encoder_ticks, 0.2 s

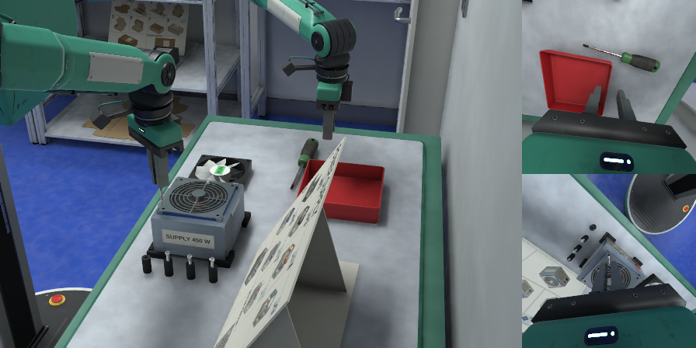R joints 116 43 -124 127 -85 66 -154, 451 -184 168, 2 0 -100, -78 63 -1, 8. L joints 89 25 -98 71 92 -82 47, 714 149 129, 0 0 -100, -1 100 0, 30. Torso joints 681. Base. Camera 860 -1146 795, -19 84 -52, 98 22 0
3367,2539,635,3494,1082,2800,299,8,3060,2330,935,2857,3090,1120,2579,30,681,0,0,2048

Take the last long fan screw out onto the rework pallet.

3378,2552,636,3495,1096,2815,458,0,3060,2330,935,2855,3090,1119,2579,30,681,0,0,2048
